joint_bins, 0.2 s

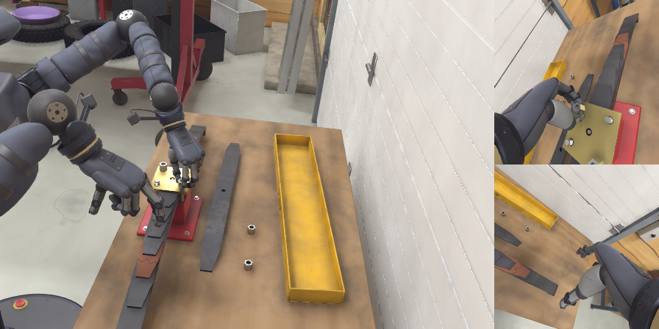R joints 108 62 -67 109 -96 99 -135, 492 -290 320, 0 0 -100, 100 0 0, 96, tips 15 -12 123, 23 106 124, 6 106 125, -10 40 66, -21 39 60. L joints 125 38 -123 111 95 -38 30, 519 76 146, 0 0 -100, -73 69 0, 13, tips 15 -33 123, 24 -61 125, 6 -61 125, -10 -41 58, -21 -41 52. Torso joints 599. Base. Camera 731 -985 892, -4 85 -53, 99 10 8

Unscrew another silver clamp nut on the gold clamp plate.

128 128 128 128 128 128 128 255 128 128 128 128 128 128 128 128 128 128 128 128 128 128 128 122 123 142 139 81 91 223 0 128 126 128 128 129 128 128 128 128 128 127 127 128 127 127 128 128 128 128
